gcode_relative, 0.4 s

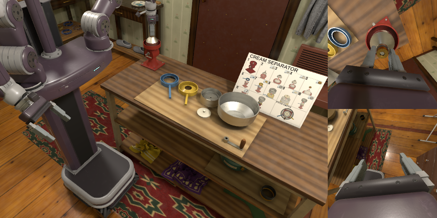R 268 -252 310, 64 24 -73, 35 -94 0, 94. L -7 694 259, 0 2 -100, -71 71 1, 38. Base. Camera 900 -514 933, -41 61 -68, 83 56 1

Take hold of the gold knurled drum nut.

T2 G91 G1 X0.2 Y0.0 Z0.5 A-0.2 B-0.3 C47.4 S38.1
